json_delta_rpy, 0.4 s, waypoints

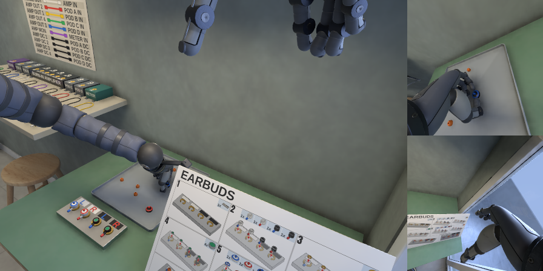R 480 -100 582, 0 0 -100, 100 0 0, 96, tips 15 -12 123, 21 106 124, 4 106 125, -13 107 122, -28 104 102. L 523 400 2, 0 0 -100, -50 -87 0, 12, tips 17 -28 107, 18 -66 108, 6 -43 75, -10 -40 66, -22 -39 60. Base. Camera 350 -301 618, 34 80 -49, 93 -37 6

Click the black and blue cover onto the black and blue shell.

{"left": {"position": {"x": -0.1, "y": 0.0, "z": 0.1}, "grip": 0.05, "thumb": {"thumb_x": -0.1, "thumb_y": -3.5, "thumb_z": -0.4}, "index": {"index_x": -0.1, "index_y": 6.4, "index_z": -0.2}, "middle": {"middle_x": 0.4, "middle_y": 0.0, "middle_z": -0.3}, "ring": {"ring_x": -0.1, "ring_y": 0.0, "ring_z": -0.2}, "little": {"little_x": 0.2, "little_y": 0.0, "little_z": 0.0}}, "base": {"forward": 0.0, "left": 0.1, "turn_left": 0.0}}
